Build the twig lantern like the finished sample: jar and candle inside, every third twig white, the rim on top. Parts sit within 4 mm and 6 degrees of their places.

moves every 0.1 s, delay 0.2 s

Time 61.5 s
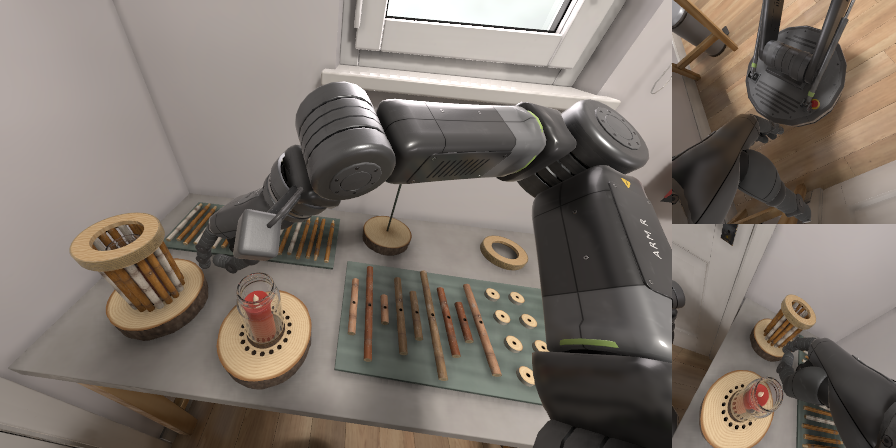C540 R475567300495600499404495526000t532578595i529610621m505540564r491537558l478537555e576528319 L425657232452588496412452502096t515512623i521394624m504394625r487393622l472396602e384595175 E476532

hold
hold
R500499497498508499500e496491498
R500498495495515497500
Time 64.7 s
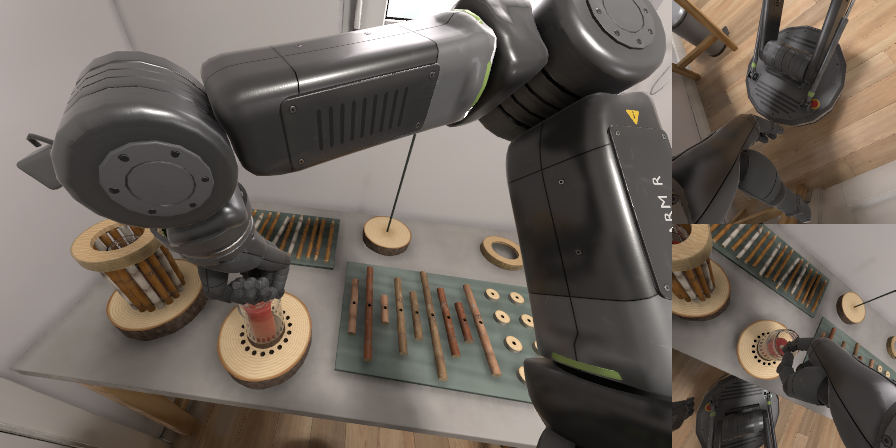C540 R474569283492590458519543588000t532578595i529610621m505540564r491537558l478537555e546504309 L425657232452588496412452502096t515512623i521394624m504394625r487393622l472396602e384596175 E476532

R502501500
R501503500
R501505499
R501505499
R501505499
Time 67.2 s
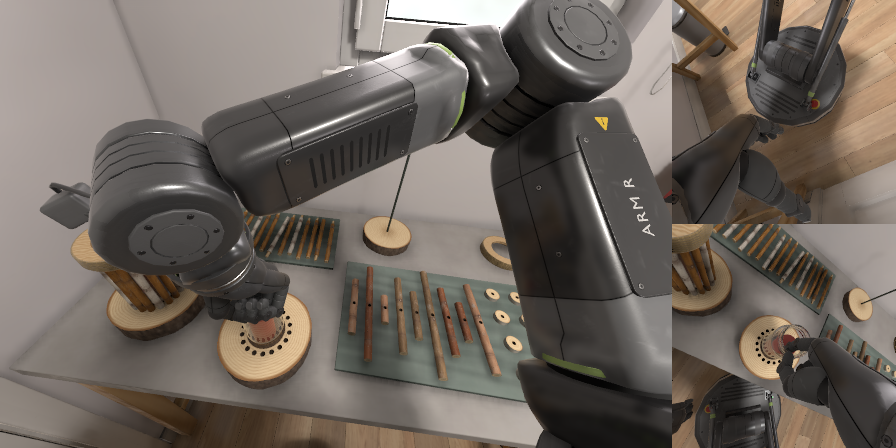C540 R474577281492590458519543588000t532578595i529610622m505540564r491537558l478537555e543506310 L425657232452588496412452502096t515512623i521394624m504394625r487393622l472396602e384596175 E476532

R501503499
hold
hold
R502502500499500500500
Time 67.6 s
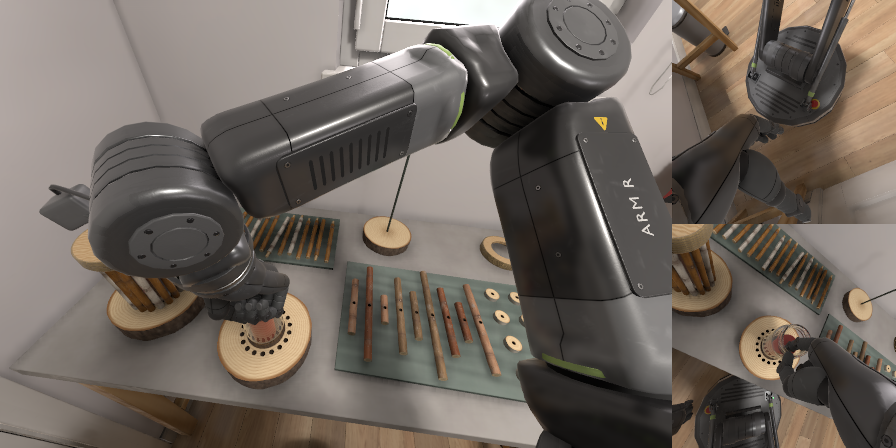C540 R473577281491591459519542589000t532578595i529610621m505540564r491537558l478537555e543506310 L425657232452588496412452502096t515512623i521394624m504394625r487393622l472396602e384596175 E476532

hold
hold
R501502500
R502503501
R502503502
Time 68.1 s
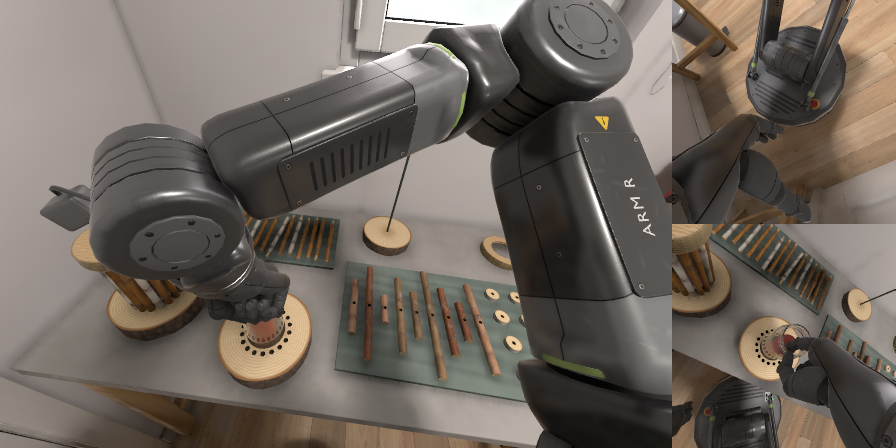C540 R473577282491591459519541589000t532578595i529610621m505540564r491537558l478537555e543506310 L425657232452588496412452502096t515512623i521394624m504394625r487393622l472396602e384596175 E476532

R502502502
R502502502
R502503502
R502503502
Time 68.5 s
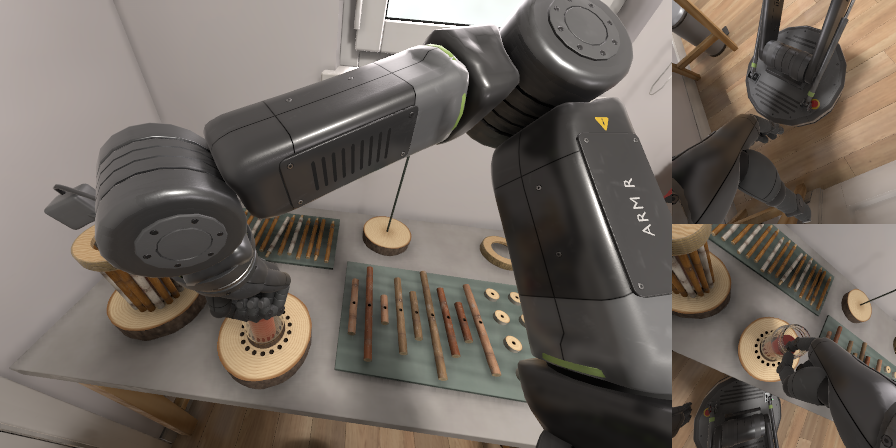C540 R474577282491591460519541589000t532578595i529609621m505540564r491537558l478537555e544506311 L425657232452588496412452502096t515512623i521394624m504394625r487393622l472396602e384596175 E476532

Ri500501500
R502503501
Ri500503499
hold
R502502500i500504499
Ri500505499
hold
Ri500504498
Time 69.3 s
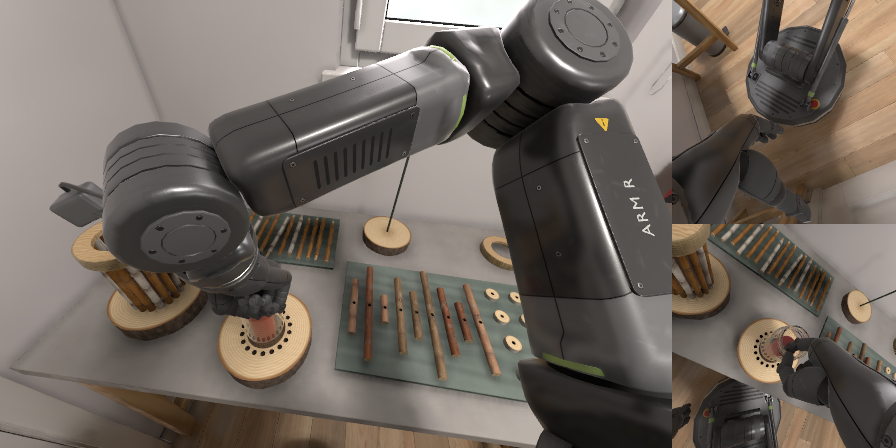C540 R474577283491591460519541589000t532578595i529608622m505540564r491537558l478537555e544507311 L425657232452588496412452502096t515512623i521394624m504394625r487393622l472396602e384596175 E476532

R502503501i500504498
R501500501500500500500
R501500501499500500500i500505498
R502501500
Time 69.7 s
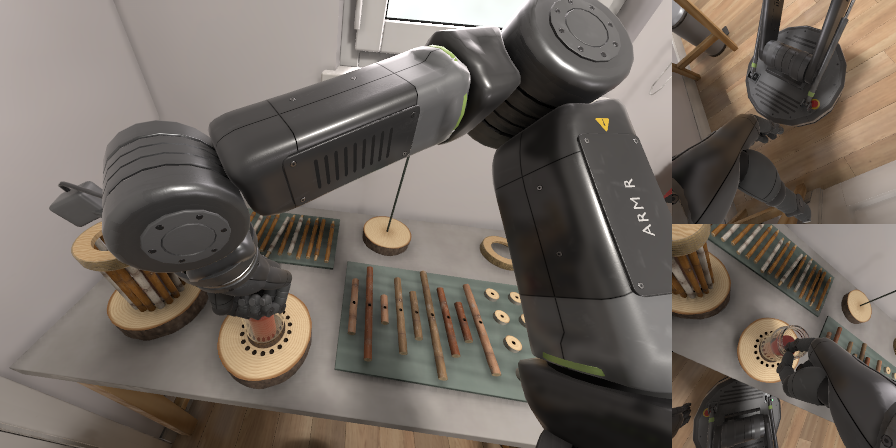C540 R474577283491591460519541589000t532578595i529609622m505540564r491537558l478537555e544506311 L425657232452588496412452502096t515512623i521394624m504394625r487393622l472396602e384596175 E476532

R502500500
R502499500498500500500
R501496501i501501499
R501492502
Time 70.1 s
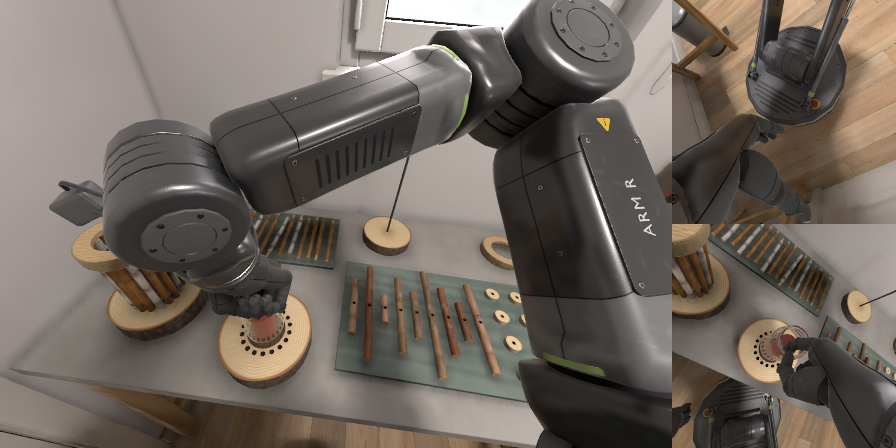C540 R474577283491591460519541589000t532578595i528612621m505540564r491537558l478537555e544507311 L425657232452588496412452502096t515512623i521394624m504394625r487393622l472396602e384596175 E476532

R501486502i500498501
R502482501i500498501
R502479500
R501479500
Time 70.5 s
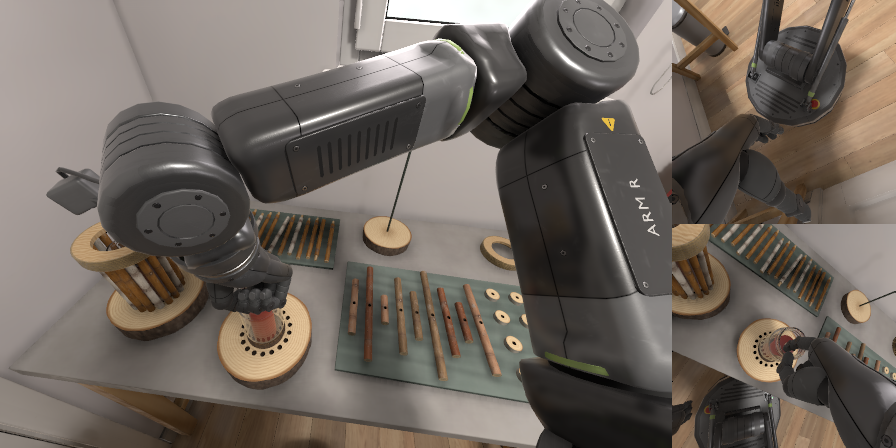C540 R474573284491590458519543588000t532578595i529612620m505540564r491537558l478537555e546506310 L425657232452588496412452502096t515512623i521394624m504394625r487393622l472396602e384596175 E476532

R501481500
R501485500
hold
R501496500
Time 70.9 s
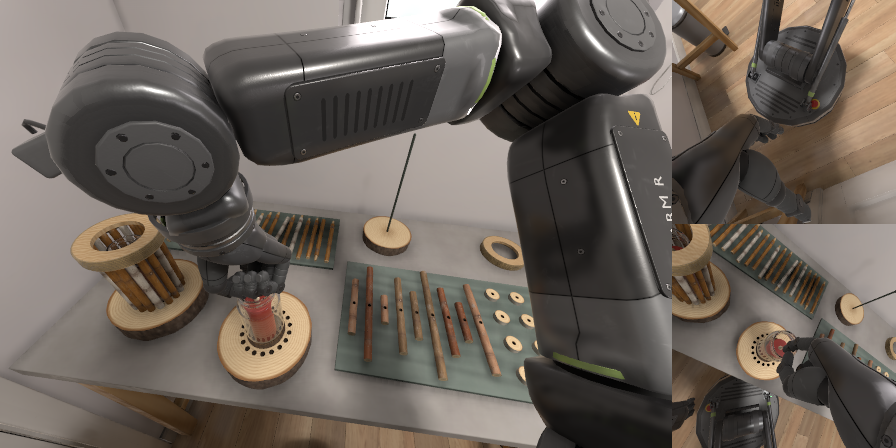C540 R474565284491590458519543588000t532578595i529610621m505540564r491537558l478537555e547503309 L425657232452588496412452502096t515512623i521394624m504394625r487393622l472396602e384596175 E476532

hold
hold
hold
R501503499
R500507498
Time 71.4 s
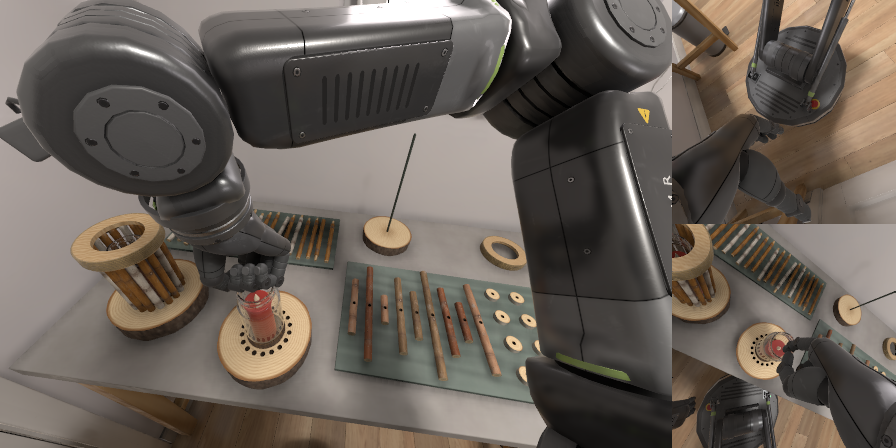C540 R474564284491590458519543588000t532578595i529610621m505540564r491537558l478537555e547503309 L425657232452588496412452502096t515512623i521394624m504394625r487393622l472396602e384596175 E476532

R500512498
R500514499
R501510500
hold
